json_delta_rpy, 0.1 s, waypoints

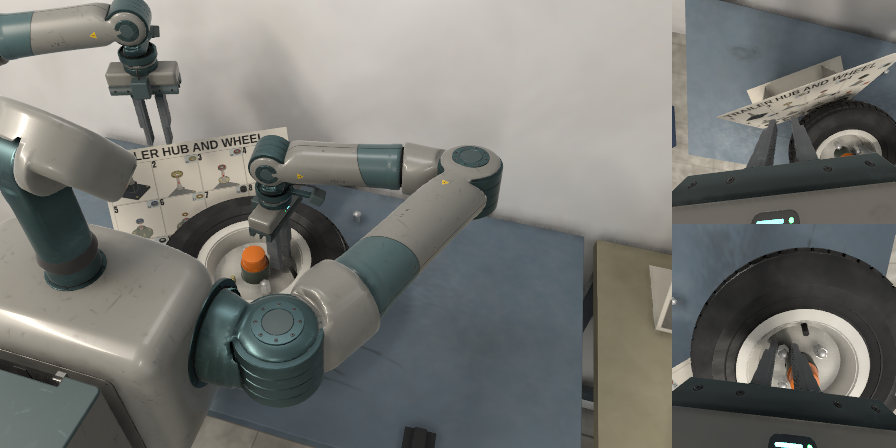R 452 -80 160, 0 0 -100, -99 14 0, 25. L 560 220 323, 0 0 -100, 34 -94 0, 27. Base. Camera -279 -412 1086, 67 20 -72, 29 -96 1

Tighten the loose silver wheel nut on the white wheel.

{"right": {"position": {"x": 5.2, "y": 0.1, "z": 0.2}, "rotation": {"roll": 0.0, "pitch": 0.1, "yaw": 34.0}}, "left": {"position": {"x": -0.1, "y": -0.2, "z": -0.4}, "rotation": {"roll": 0.0, "pitch": 0.0, "yaw": 0.2}}, "base": {"forward": 0.3, "left": 0.6, "turn_left": 0.0}}
